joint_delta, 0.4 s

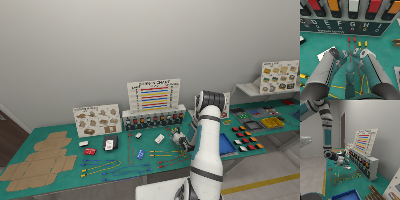R joints 26 55 127 -31 -54 143, 557 -130 128, 78 8 -62, -44 -63 -64, 20, tips 0 -16 146, 16 -5 147, 9 13 147, 13 -17 93, -16 -5 147. Torso joints 834. Base. Camera 27 172 1010, 76 -12 -64, -16 -99 0

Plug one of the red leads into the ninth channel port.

R483550430494514506501t500500500i500500500m500500500r500500500l500500500 B500500500
